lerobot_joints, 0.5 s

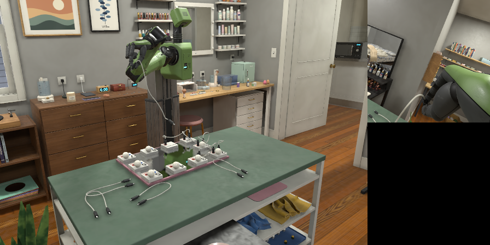R joints 44 71 88 -102 63, 411 -715 1292, 18 -50 -85, -16 -87 47, 0, tips 14 35 124, 16 57 126, 7 44 66, -10 42 59. Torso joints 732. Base. Camera 1378 -1556 1415, -61 74 -29, 77 63 -2
{"j1.pos": 44.2, "j2.pos": 71.1, "j3.pos": 88.3, "j4.pos": -102.5, "j5.pos": 62.5, "grip.pos": 0, "thumb_x.pos": 14.0, "thumb_y.pos": 35.2, "thumb_z.pos": 124.2, "index_x.pos": 16.2, "index_y.pos": 57.3, "index_z.pos": 126.2, "middle_x.pos": 6.8, "middle_y.pos": 43.8, "middle_z.pos": 65.8, "ring_x.pos": -9.8, "ring_y.pos": 41.9, "ring_z.pos": 58.7, "t1.pos": 731.7, "forward.pos": 0.0, "left.pos": 0.0, "turn_left.pos": 0.0}

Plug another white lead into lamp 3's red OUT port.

{"j1.pos": 44.2, "j2.pos": 71.1, "j3.pos": 88.3, "j4.pos": -102.4, "j5.pos": 62.5, "grip.pos": 0, "thumb_x.pos": 15.2, "thumb_y.pos": 43.0, "thumb_z.pos": 121.8, "index_x.pos": 17.1, "index_y.pos": 49.9, "index_z.pos": 124.0, "middle_x.pos": 6.8, "middle_y.pos": 44.3, "middle_z.pos": 65.3, "ring_x.pos": -9.8, "ring_y.pos": 41.9, "ring_z.pos": 58.7, "t1.pos": 731.7, "forward.pos": 0.0, "left.pos": 0.0, "turn_left.pos": 0.0}
